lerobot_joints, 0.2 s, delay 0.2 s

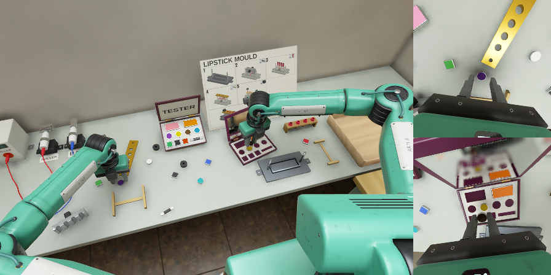R joints 99 28 -106 96 -83 77 -127, 598 -97 66, 0 1 -100, 23 -97 -1, 23. L joints 101 64 -113 98 -87 76 -149, 576 424 35, 0 0 -100, -3 -100 0, 38. Torso joints 596. Base. Camera 56 218 886, 59 -15 -80, -25 -97 0
{"right_j1.pos": 98.7, "right_j2.pos": 28.1, "right_j3.pos": -106.0, "right_j4.pos": 95.9, "right_j5.pos": -83.3, "right_j6.pos": 77.0, "right_j7.pos": -127.2, "right_grip.pos": 21, "left_j1.pos": 101.0, "left_j2.pos": 64.0, "left_j3.pos": -113.4, "left_j4.pos": 98.3, "left_j5.pos": -87.3, "left_j6.pos": 75.9, "left_j7.pos": -148.7, "left_grip.pos": 34, "t1.pos": 595.6, "forward.pos": 0.0, "left.pos": 0.0, "turn_left.pos": 0.0}

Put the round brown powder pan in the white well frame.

{"right_j1.pos": 96.3, "right_j2.pos": 31.8, "right_j3.pos": -107.2, "right_j4.pos": 94.5, "right_j5.pos": -85.5, "right_j6.pos": 75.5, "right_j7.pos": -131.8, "right_grip.pos": 18, "left_j1.pos": 101.0, "left_j2.pos": 64.1, "left_j3.pos": -113.4, "left_j4.pos": 98.3, "left_j5.pos": -87.4, "left_j6.pos": 75.9, "left_j7.pos": -148.7, "left_grip.pos": 34, "t1.pos": 595.6, "forward.pos": 0.1, "left.pos": 0.0, "turn_left.pos": 0.0}
